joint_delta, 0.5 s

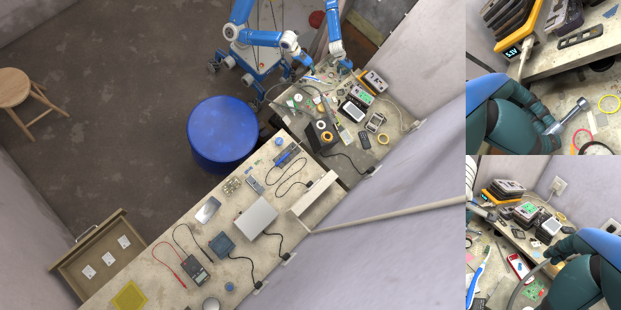R joints -4 27 -2 128 31 -74 14, 477 -220 275, 8 19 -98, 98 15 11, 96, tips 15 -12 123, 21 106 124, 4 106 125. L joints 34 2 -39 58 -13 -74 82, 615 48 87, 0 0 -100, -83 -56 1, 11, tips 15 -33 124, 21 -59 125, 4 -58 125. Torso joints 679. Base. Camera 832 -1260 1840, -16 25 -96, 70 71 6

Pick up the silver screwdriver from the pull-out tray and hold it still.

R499500500501500500500500 L496509506542504469485489t501484495i499509496m500506498
